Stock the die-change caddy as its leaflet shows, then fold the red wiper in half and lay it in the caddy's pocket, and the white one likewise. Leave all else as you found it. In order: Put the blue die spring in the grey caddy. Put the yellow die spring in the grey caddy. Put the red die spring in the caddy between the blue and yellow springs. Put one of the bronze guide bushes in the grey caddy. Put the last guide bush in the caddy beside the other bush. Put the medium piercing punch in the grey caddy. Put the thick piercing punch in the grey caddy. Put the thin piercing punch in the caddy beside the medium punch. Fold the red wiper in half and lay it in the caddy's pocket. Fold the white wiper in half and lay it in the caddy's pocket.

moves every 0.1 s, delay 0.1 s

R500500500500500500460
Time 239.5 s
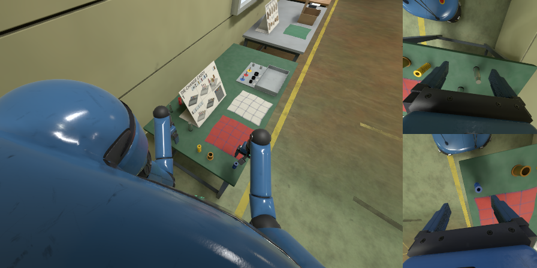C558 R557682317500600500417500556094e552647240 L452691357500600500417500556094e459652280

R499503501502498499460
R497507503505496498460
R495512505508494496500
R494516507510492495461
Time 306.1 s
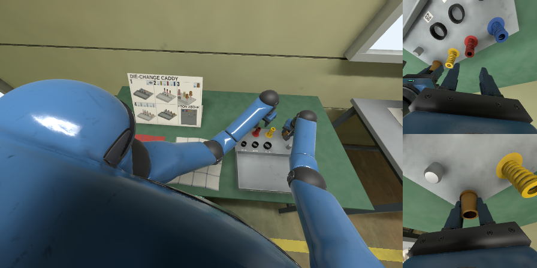C558 R627682360520594528418500557034e581617272 L583660364527594522436501576047e508630304

hold
R499499500
hold
R500499500500500500522
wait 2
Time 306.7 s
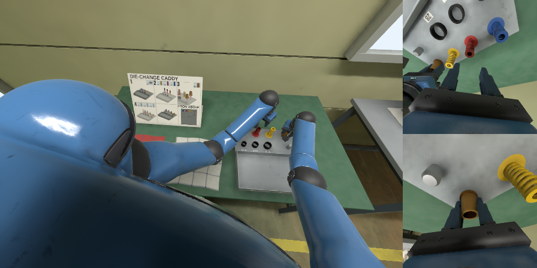C558 R627683360520594528418500557034e581617272 L583660364527594522436501576047e508630304

hold
hold
hold
hold
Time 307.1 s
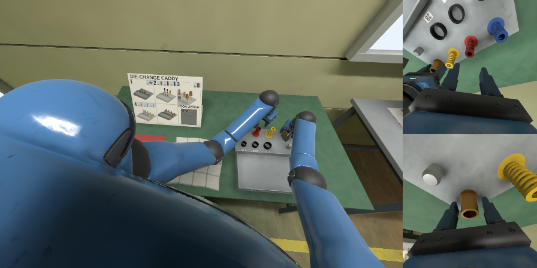C558 R627683360520594528418500557056e581617272 L583660364527594522436501576047e508630304

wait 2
R500487500 L486500505502497500513
R500473500 L470500511503494501500
R500465498 L456500516504492501500
R501464495501498499500 L449500519505491501500
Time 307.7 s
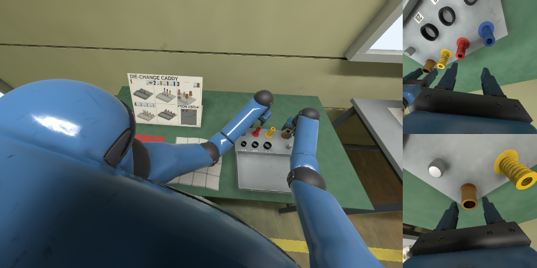C558 R627676360520594528418500557056e581618271 L575660367525593526431498572060e504633304

R503468491502496499500 L446501520505490501500
R505476488502495499500 L447500520504490501500
R505488492501496499500 L448500520505490501500
R502496498 L450501519505490501500
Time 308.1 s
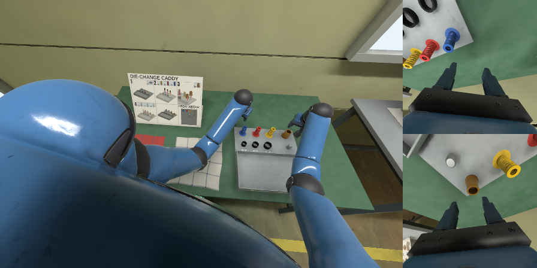C558 R629663356519593532415500553056e581622268 L552660377520591536421493561060e493640302

R500500500 L456501517504491502500
L467500513503494501500
L482500507502497501500
hold
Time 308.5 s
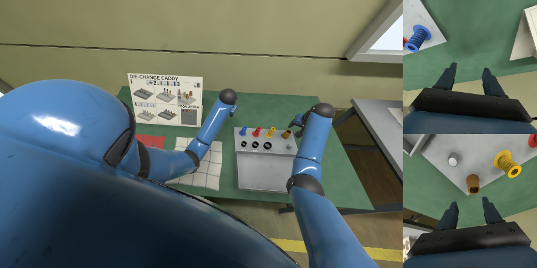C558 R629663356519593532414500552056e582622267 L535661383514589543415489552060e485643300

hold
hold
hold
hold
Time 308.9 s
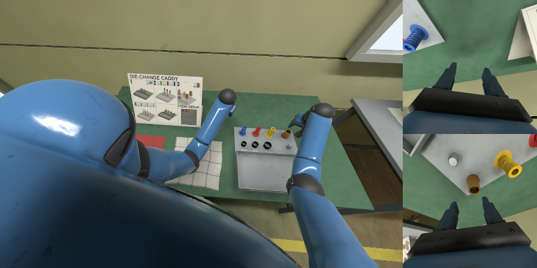C558 R629663356519593532415500552056e581622267 L534661383513589544415488551060e484644300

hold
L500500500
hold
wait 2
L499499500 B498503498
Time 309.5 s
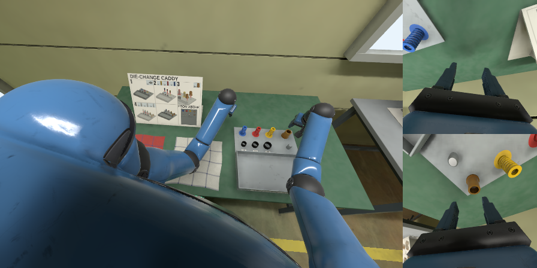C558 R629663356519593532415500552056e581622267 L534661383513589543415488551060e484644300

B494508495
B489515491
B484521488
B480526486
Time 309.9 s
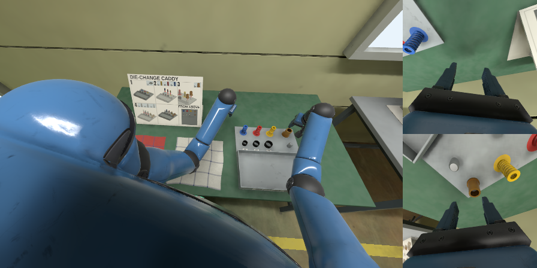C558 R629664356519593532415500552056e581622267 L534661383513589543415487551060e484644300

B476531483
B474535480
B472538478
B470541477
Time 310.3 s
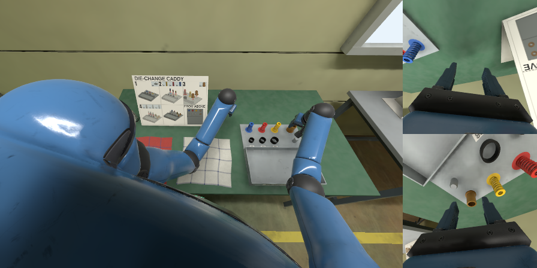C558 R629663356519593532415500552056e583622268 L534660383513589544415488551060e486644300

B468543476
L499500500 B467544475
B467544475
B468544475
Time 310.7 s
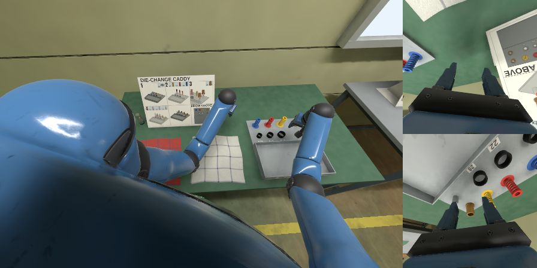C558 R629663356519593532415500552056e584622268 L534661383513589543415488551060e487644300

B469542476
B471540477
B473536479
B476532482
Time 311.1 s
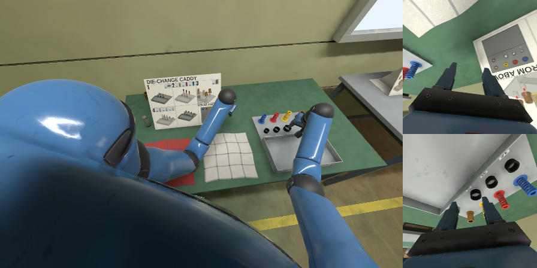C558 R629663356519593532415500552056e584622268 L535661383513589544415488551060e487644300

B479528484
B483523487
B487517490
B491511494
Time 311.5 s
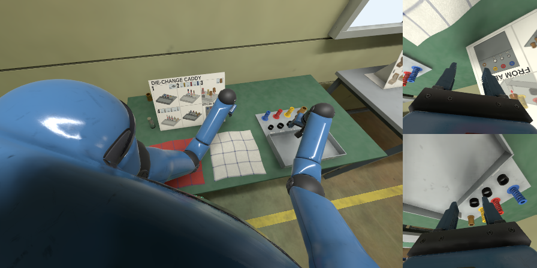C558 R629663356520593532415500552056e583622268 L535661383514589544415488551060e486644300

B496505497
hold
hold
hold
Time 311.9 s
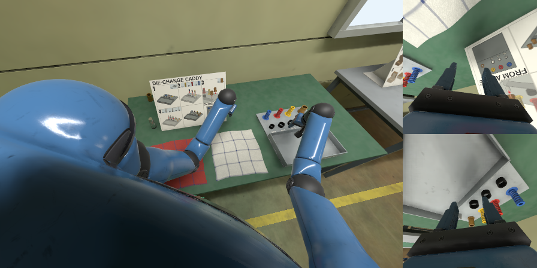C558 R629663356519593532415500552056e581622267 L534661383513589543415488551060e485644300

hold
hold
hold
hold
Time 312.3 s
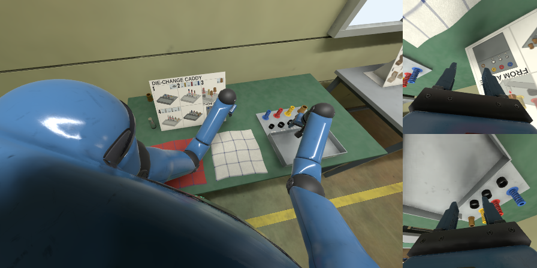C558 R629663356519593532415500552056e582622267 L534661383513589543415488551060e485644300

hold
L494488504501499500500
L486474509502498500500
L480463513504497499500
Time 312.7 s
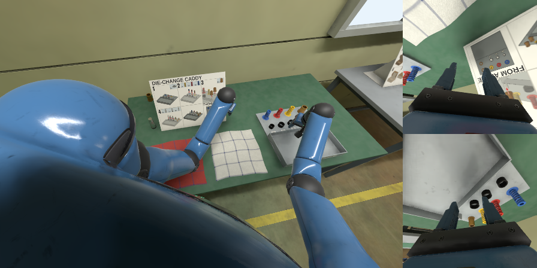C558 R629663356519593532415500552056e581622267 L532657385513589545415487550060e484643300

L476458515504496499500
L473457517504496499500
L471459519504496500500
L469461521503496501500
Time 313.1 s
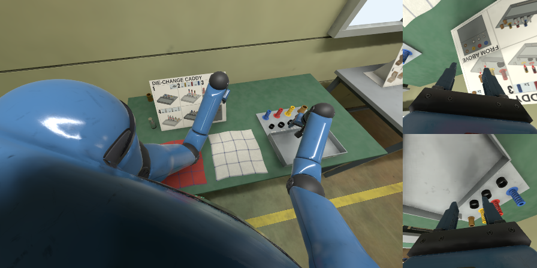C558 R629663356519593532415500552056e581622267 L522639392512585551412486545060e484640307

L467464523502496501500
L465468524502496501500
L464471526502497501500
L462474528501497502500
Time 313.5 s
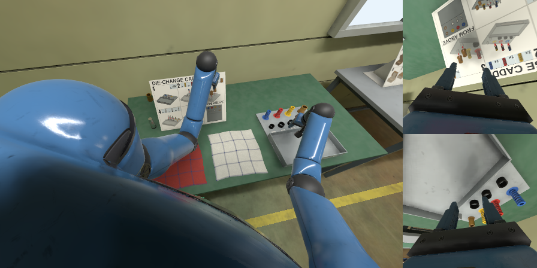C558 R629663356519593532415500552056e581622267 L507624402508584554410483539060e482634318

L461477529501497502500
L460481529501498502500
L459485529500498502500
L457488530500498502500
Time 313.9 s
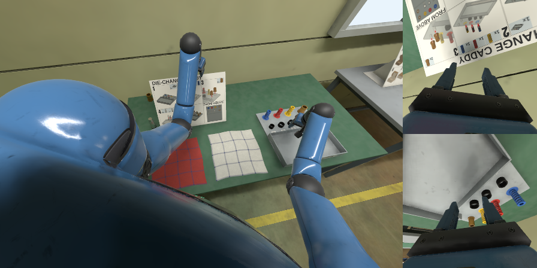C558 R629663356519593532415500552056e581622267 L490615415504584555409480536060e477626329

L457491530500498501500
L456494528499498501500
L455497527
L454501526500498500500
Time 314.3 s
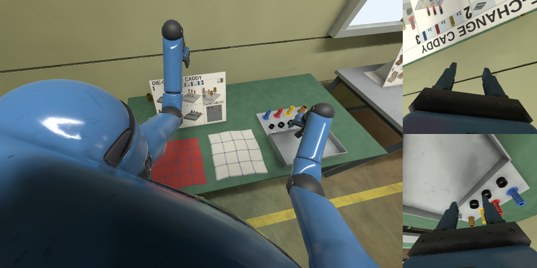C558 R629663356519593532415500552056e581622267 L471612428501585553408479534060e467618338

L454505524500498500500
L454509522500498500500
L454513521500498499500
L455517519500498498500
